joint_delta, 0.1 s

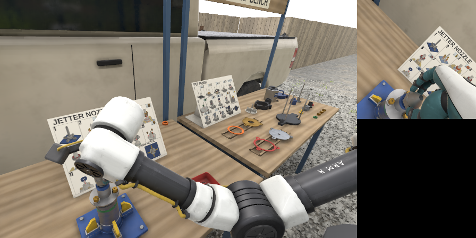R joints 52 -6 74 -28 -94 33, 638 -244 1026, 0 0 -100, 78 -62 0, 27, tips 15 24 124, 24 67 126, 6 65 126, -10 42 56, -22 42 51. Torso joints 356. Base. Camera 436 78 1377, 2 -88 -47, -100 -5 5

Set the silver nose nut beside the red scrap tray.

R508511526513478476485t503525492i498485496m500486494r499501499l500500500 B500500500
